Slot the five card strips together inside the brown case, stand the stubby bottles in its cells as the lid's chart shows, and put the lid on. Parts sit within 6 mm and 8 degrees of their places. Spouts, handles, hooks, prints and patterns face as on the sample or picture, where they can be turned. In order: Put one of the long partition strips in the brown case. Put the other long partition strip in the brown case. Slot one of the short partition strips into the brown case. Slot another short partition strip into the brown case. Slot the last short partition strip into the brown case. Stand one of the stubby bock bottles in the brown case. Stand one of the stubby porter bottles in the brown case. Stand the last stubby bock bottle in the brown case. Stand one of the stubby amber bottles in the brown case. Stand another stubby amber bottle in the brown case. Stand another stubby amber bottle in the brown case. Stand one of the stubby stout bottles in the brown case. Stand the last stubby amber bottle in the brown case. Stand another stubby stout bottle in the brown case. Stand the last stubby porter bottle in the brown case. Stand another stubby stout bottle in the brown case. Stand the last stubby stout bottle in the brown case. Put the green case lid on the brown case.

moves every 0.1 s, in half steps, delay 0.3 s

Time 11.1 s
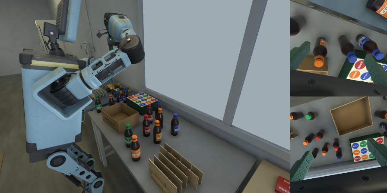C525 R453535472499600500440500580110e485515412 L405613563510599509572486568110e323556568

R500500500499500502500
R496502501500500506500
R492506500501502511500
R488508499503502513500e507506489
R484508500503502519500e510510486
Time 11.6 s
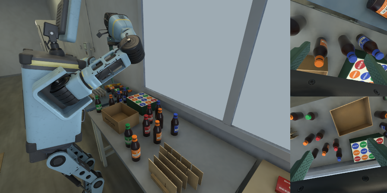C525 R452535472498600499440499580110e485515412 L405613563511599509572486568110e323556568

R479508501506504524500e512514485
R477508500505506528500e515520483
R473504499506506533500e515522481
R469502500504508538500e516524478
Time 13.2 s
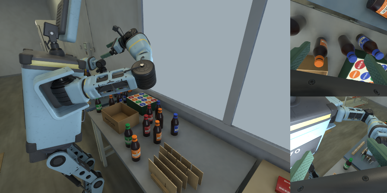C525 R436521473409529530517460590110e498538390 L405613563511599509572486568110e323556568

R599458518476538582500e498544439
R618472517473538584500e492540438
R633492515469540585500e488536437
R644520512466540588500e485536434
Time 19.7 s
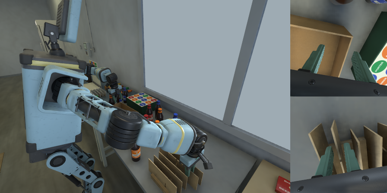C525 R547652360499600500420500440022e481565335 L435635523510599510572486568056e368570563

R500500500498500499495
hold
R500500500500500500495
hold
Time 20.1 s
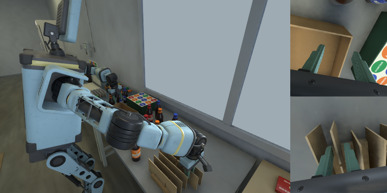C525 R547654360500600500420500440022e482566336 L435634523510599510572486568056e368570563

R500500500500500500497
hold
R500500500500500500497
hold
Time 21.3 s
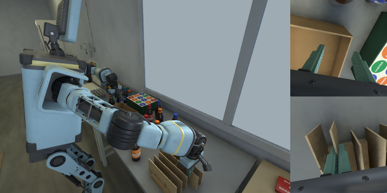C525 R547653360500600500420500440003e482565336 L435634523510599510572486568056e368570563

R474408534500496500500
R456428556500494500500
R443452574502494501500
R434474584502494501500
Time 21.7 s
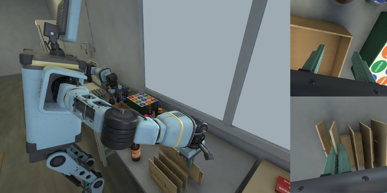C525 R546637361500600500420500440003e478560331 L435634523510599510572486568056e368570563

R431488587500494500500
R430498589499492502500
R430500589501492502500e516502517
R430500589502492501500e518502519
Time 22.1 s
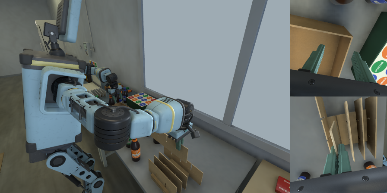C525 R534625376501600500423501436003e475556327 L435634523510599510572486568056e368570563

R430498591502492501500e524506527
R428502588501492502500
R430500589502492501500
R431500587500494500500
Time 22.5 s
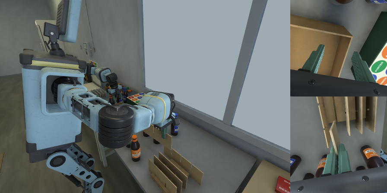C525 R519624395501600500427500432003e478557330 L435634523510599510572486568056e368570563

R429500586500494500500
R428500588502492501500
R430500589502492501500e537514576
R430500589499492502500e538512589
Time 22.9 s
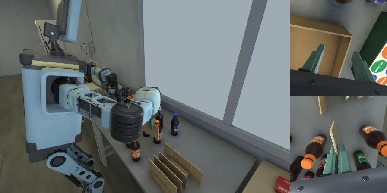C525 R504624413501600500431500428003e485560339 L435634523510599510572486568056e368570563

R430498589500492500500
R428500588502494501500
R429500586502494501500
R429500586500494500500
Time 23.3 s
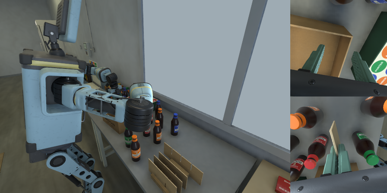C525 R488624432500600500435500424003e493564356 L435634523510599510572486568056e368570563

R429500586500496500500
R427500586e499510612
R428500584e491506611
R431500579502498501500
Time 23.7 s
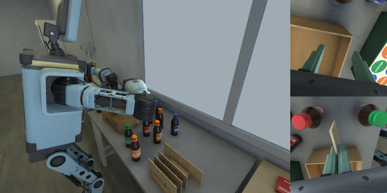C525 R473624451501600500438500421003e497568378 L435634523510599510572486568056e368570563

R437500570
R453500550
R473500530
R488500513
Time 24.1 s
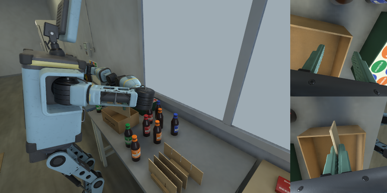C525 R457624469501600500439500420003e495571402 L435634523510599510572486568056e368570563

hold
hold
hold
R503508497
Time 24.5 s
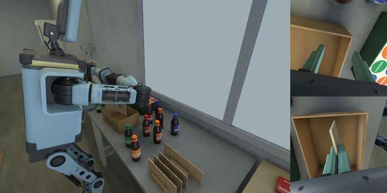C525 R450624477500600500440500420003e492572412 L435634523510599510572486568056e368570563

R503518495
R502528494500502500500
R497534495500504500500
R495546495500510500500
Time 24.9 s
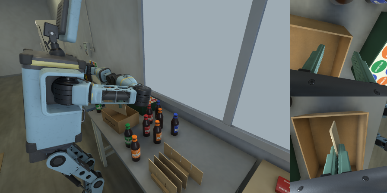C525 R450625476500600500440501420003e492572412 L435634523510599510572486568056e368570563

R492556492500518500500
R491562489499522498500
R491562489499520498500
R496558493499512498500
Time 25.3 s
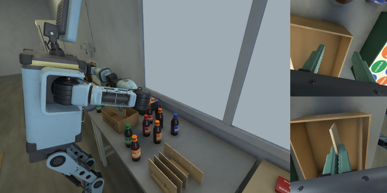C525 R450634475499600501435500424003e492577410 L435634523510599510572486568056e368570563

R499552496e491518502
R503546497
R502534499496500499500
R501516498
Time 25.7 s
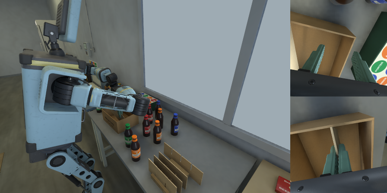C525 R448646474500600502427501432003e490584408 L435634523510599510572486568056e368570563

R500504500
hold
R500500500499500498500
hold
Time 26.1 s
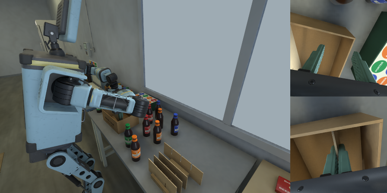C525 R448652473499600501427500432003e489587408 L435634523510599510572486568056e368570563

hold
R500500500498500499513
hold
hold
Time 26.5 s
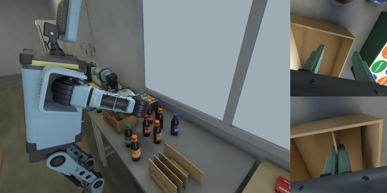C525 R448652473500600501427500432003e489587408 L435634523510599510572486568056e368570563

hold
hold
R499500502505500503500
R499500502511500507500
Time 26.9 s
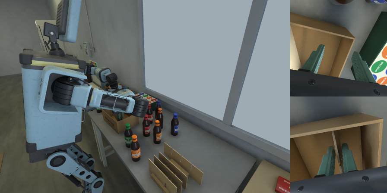C525 R448652473500600500427500432016e489587408 L435634523510599510572486568056e368570563

R499500502515500512500
R497500503518500517500
R495500503523500523500
R495498505526498526500
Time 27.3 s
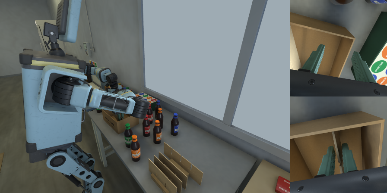C525 R448652474496600505427501432016e489587406 L435634523510599510572486568056e368570563

R495498503525498523500
R497498503521500520500
R499498502517500515500
R499498502514500510500
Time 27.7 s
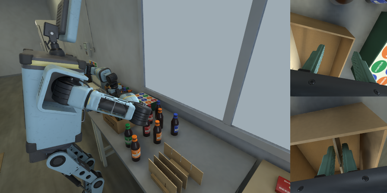C525 R447651475480595522427500432016e490589395 L435634523510599510572486568056e368570563

R499500502507500506500
hold
hold
R498500499500500500495
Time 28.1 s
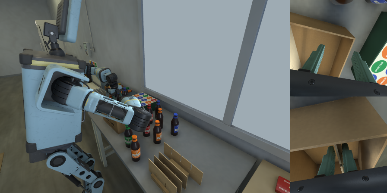C525 R447651475471590533427501432016e490591386 L435634523510599510572486568056e368570563

hold
R500500500500500500497
hold
R500500500500500500497
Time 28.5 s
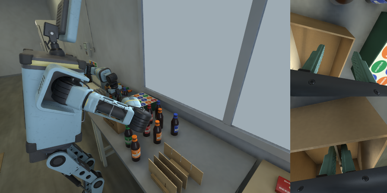C525 R446651475470590533427500432011e490591385 L435634523510599510572486568056e368570563

hold
hold
hold
R500500500500500500497
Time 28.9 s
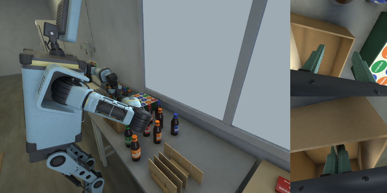C525 R447651475470590533427500432003e490591385 L435634523510599510572486568056e368570563

R500498500
R500490500
R499478502500500500505
R497468503
R497462503498500499500
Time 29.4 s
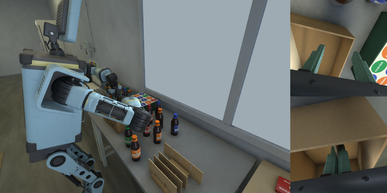C525 R446651475470590533427500432002e490591385 L435634523510599510572486568056e368570563

R501462502493498494500
R506462502487496486500
R510460503482494481500
R510458503477492477500e512454563
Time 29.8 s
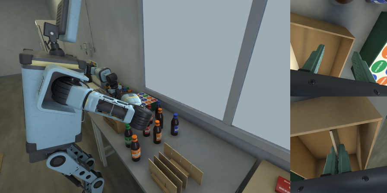C525 R446644476471590532427500432003e491589386 L435634523510599510572486568056e368570563

R512456501475492477500
R512456501477492477500
R510458501479492480500
R508462500482492481500
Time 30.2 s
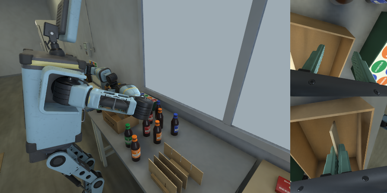C525 R448635476483597517431501428003e493581396 L435634523510599510572486568056e368570563

R508470502487496486500
R506480502492498492500
hold
hold
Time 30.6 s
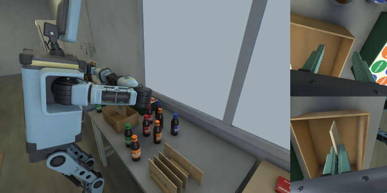C525 R450626476498600503435501424003e493572409 L435634523510599510572486568056e368570563

hold
hold
R496510499
R495520497
R497528497
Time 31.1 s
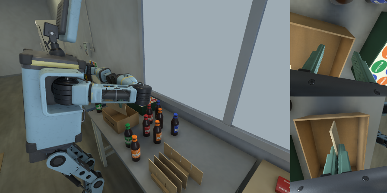C525 R451624476500600500435500424003e493570411 L435634523510599510572486568056e368570563

R499534498
R495546495500508500500
R492556492500518500500
R490560491500522500500
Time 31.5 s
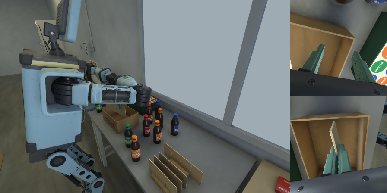C525 R450628476500600500435500424003e493572411 L435634523510599510572486568056e368570563

R490562491500520500500
R491558494500512500500e492526498
R497552497500506500500
R500540500
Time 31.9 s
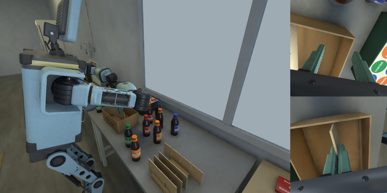C525 R449639474500600500428500431003e491579410 L435634523510599510572486568056e368570563

R500530500
R501514498
hold
R500500500
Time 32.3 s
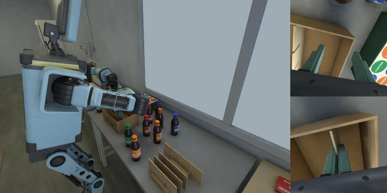C525 R448651473500600500423500436003e489585409 L435634523510599510572486568056e368570563

hold
hold
R502504501 L491504494
R503508503 L481508485499502502500
R501510502 L464516472499506502500
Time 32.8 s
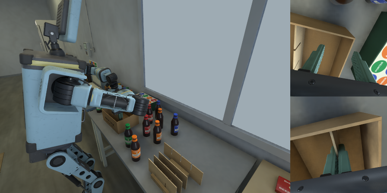C525 R448653473500600500423500436003e489585409 L435634523510599510572486568056e368570563

R502510501 L452524464499508502500
L455534467499508502500
L469540475e492516498
L483538487
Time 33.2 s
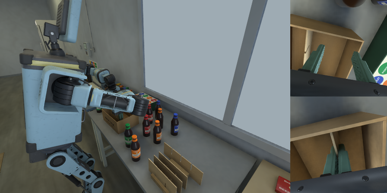C525 R448654474500600500423500436003e489586409 L429637519510599510574486566056e367571563

L495528495
L498520499
L500512500
L502506501
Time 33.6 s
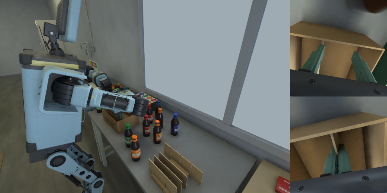C525 R448655474500600500423500436003e488586409 L424645515509599509576487564056e365575562

R499500502
hold
hold
R499500502500500500519
hold
